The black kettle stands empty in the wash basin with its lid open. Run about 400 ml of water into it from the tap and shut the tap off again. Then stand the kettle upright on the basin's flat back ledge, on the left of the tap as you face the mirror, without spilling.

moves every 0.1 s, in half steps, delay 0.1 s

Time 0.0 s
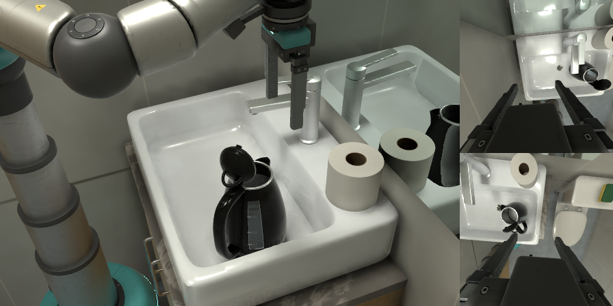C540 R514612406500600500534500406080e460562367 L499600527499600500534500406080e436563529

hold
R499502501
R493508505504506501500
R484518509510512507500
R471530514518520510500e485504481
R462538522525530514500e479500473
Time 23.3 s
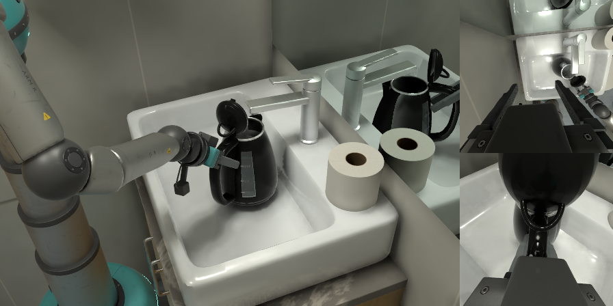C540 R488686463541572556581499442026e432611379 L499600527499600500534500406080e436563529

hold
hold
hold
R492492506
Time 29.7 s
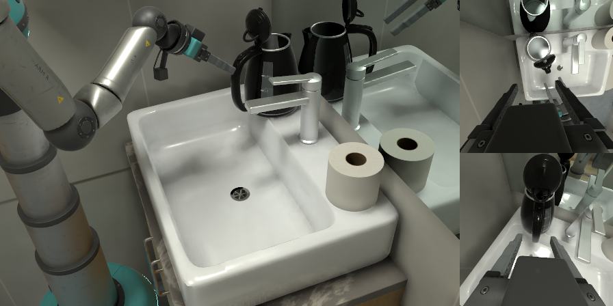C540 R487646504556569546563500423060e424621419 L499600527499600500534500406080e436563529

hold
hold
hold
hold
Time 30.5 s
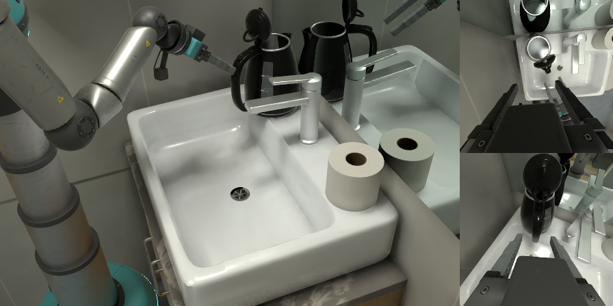C540 R487646504556569545563500423060e424621419 L499600527499600500534500406080e436563529

hold
hold
hold
hold
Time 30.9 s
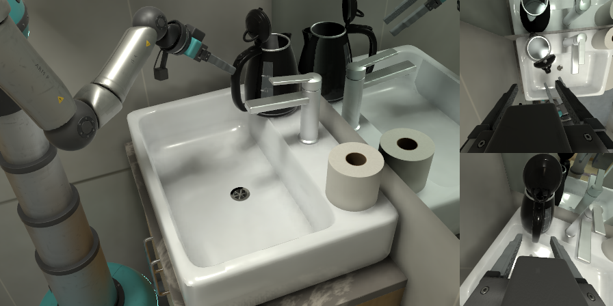C540 R487646504556569545563500423060e424621419 L499600527499600500534500406080e436563529

hold
hold
hold
hold
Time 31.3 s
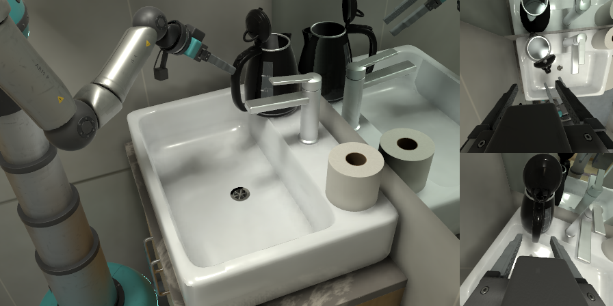C540 R487646504556569545563500423060e424621419 L499600527499600500534500406080e436563529

done
